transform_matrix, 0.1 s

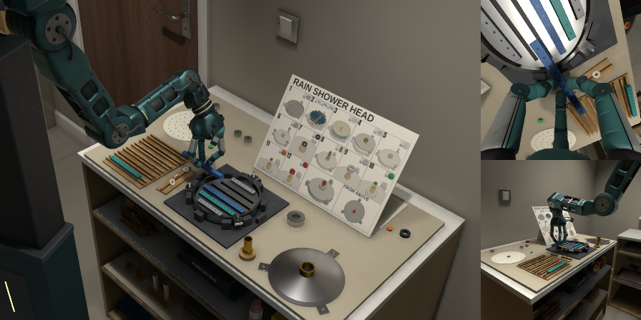R 440 -177 90, -11 4 -99, -14 99 6, 15, tips 0 -14 152, 17 10 153, -11 6 152. Base. Camera -820 -784 1171, 74 29 -61, 39 -92 3
matrix: -0.984 -0.143 -0.109 0.440 -0.149 0.988 0.043 -0.177 0.101 0.058 -0.993 0.090; gripper: 0.015; thumb: 0.000 -0.014 0.152; index: 0.017 0.010 0.153; middle: -0.011 0.006 0.152
base: 0.000 0.000 0.000

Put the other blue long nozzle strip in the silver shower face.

matrix: -0.979 -0.141 -0.144 0.421 -0.149 0.988 0.043 -0.229 0.137 0.064 -0.989 0.091; gripper: 0.000; index: 0.012 0.007 0.151; middle: -0.008 0.005 0.150
